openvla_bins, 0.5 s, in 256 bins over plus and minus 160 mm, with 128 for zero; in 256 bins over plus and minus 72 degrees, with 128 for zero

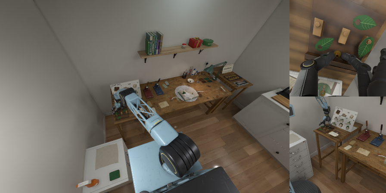R -345 182 1381, -2 66 75, -85 39 -36, 21, tips 0 -22 175, 30 124 157, 0 22 178, -30 124 157. Base. Camera 2041, 0 -66 -75

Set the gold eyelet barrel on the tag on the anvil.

128 126 128 128 128 128 11 128 136 128 128 128 128 128 120 128 128 128 128 128 128 128
